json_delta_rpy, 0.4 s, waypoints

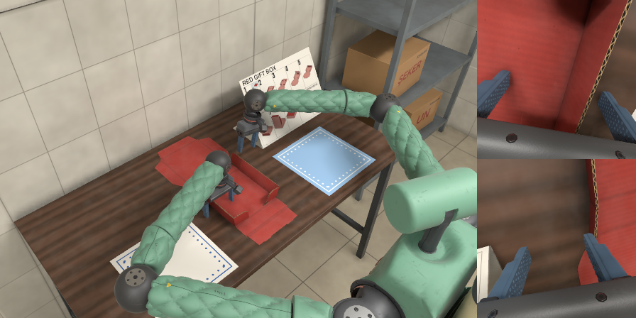R 857 -171 61, 0 21 -98, 3 98 21, 66. L 730 97 16, 0 2 -100, 3 100 2, 109. Base. Camera -81 777 1214, 53 -51 -68, -70 -72 0

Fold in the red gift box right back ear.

{"right": {"position": {"x": 4.1, "y": 6.7, "z": -29.1}, "rotation": {"roll": -0.1, "pitch": -0.3, "yaw": -0.1}}, "left": {"position": {"x": -0.1, "y": 0.0, "z": -6.7}, "rotation": {"roll": 1.6, "pitch": 0.0, "yaw": 0.1}, "grip": 1.00}}
